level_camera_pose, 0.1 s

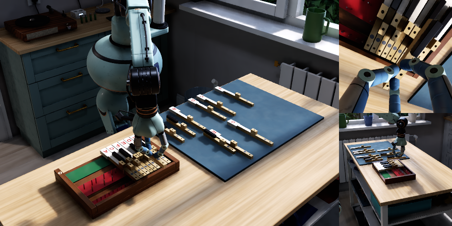R -67 732 977, 2 100 8, 76 -7 65, 10, tips 0 -2 144, 16 8 146, -18 8 146. Base. Camera 837, -1 52 85, 100 1 0
R483683494502600508576493565010t500500500i500500500m500500500 B500500500

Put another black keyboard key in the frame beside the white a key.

R471684491502599510576492565000t500501499i492499497m509498496
